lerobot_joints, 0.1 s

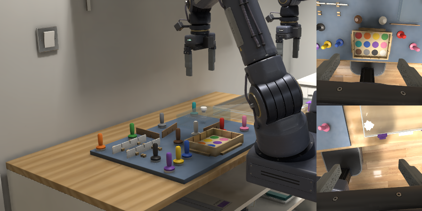R joints 16 -3 -1 105 -20 73 -11, 336 -371 282, 0 0 -100, 0 -100 0, 110. L joints -36 31 -5 84 -15 76 36, 446 26 284, 0 0 -100, 0 -100 0, 110. Torso joints 526. Base. Camera -535 1257 575, 67 -70 -25, -73 -69 -4
{"right_j1.pos": 15.7, "right_j2.pos": -3.1, "right_j3.pos": -0.6, "right_j4.pos": 105.1, "right_j5.pos": -20.1, "right_j6.pos": 73.3, "right_j7.pos": -11.1, "right_grip.pos": 100, "left_j1.pos": -35.8, "left_j2.pos": 30.9, "left_j3.pos": -5.1, "left_j4.pos": 84.4, "left_j5.pos": -14.9, "left_j6.pos": 75.9, "left_j7.pos": 36.1, "left_grip.pos": 100, "t1.pos": 525.6, "forward.pos": 0.0, "left.pos": 0.0, "turn_left.pos": 0.0}

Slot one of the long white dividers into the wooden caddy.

{"right_j1.pos": 12.6, "right_j2.pos": 2.8, "right_j3.pos": 2.4, "right_j4.pos": 105.0, "right_j5.pos": -21.0, "right_j6.pos": 69.9, "right_j7.pos": -1.0, "right_grip.pos": 64, "left_j1.pos": -30.6, "left_j2.pos": 33.3, "left_j3.pos": -5.8, "left_j4.pos": 83.9, "left_j5.pos": -15.7, "left_j6.pos": 72.5, "left_j7.pos": 29.4, "left_grip.pos": 64, "t1.pos": 525.6, "forward.pos": 0.0, "left.pos": 0.0, "turn_left.pos": 0.0}
